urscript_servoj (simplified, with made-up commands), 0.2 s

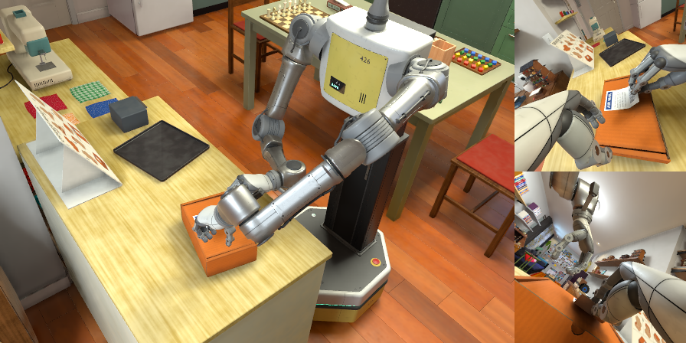R joints 24 6 -56 88 -66 -79 84, 634 -9 108, 76 -23 -61, 58 -16 80, 0, tips 17 43 134, 26 57 136, 7 56 136, -11 45 61. L joints 95 32 -131 52 -3 49 100, 742 81 136, -12 8 -99, -22 97 11, 44, tips 14 -21 134, 25 -81 135, 6 -81 136, -11 -82 131. Torso joints 790. Camera 1231 710 1096, -52 -53 -67, -74 68 4
right: servoj([0.4118, 0.1042, -0.9728, 1.5396, -1.1584, -1.3766, 1.4701])
right: rq_move(255)
right: set_thumb([0.017, 0.043, 0.134])
right: set_index([0.026, 0.057, 0.136])
right: set_middle([0.007, 0.056, 0.136])
right: set_ring([-0.011, 0.045, 0.061])
left: servoj([1.6521, 0.5596, -2.2817, 0.9104, -0.0470, 0.8638, 1.7428])
left: rq_move(148)
left: set_thumb([0.014, -0.021, 0.134])
left: set_index([0.025, -0.081, 0.135])
left: set_middle([0.006, -0.081, 0.136])
left: set_ring([-0.011, -0.082, 0.131])
set_torso([0.790])

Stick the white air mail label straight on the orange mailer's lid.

right: servoj([0.4109, 0.1043, -0.9721, 1.5421, -1.1563, -1.3765, 1.4677])
right: set_thumb([0.015, 0.051, 0.131])
right: set_index([0.025, 0.053, 0.135])
right: set_middle([0.006, 0.052, 0.133])
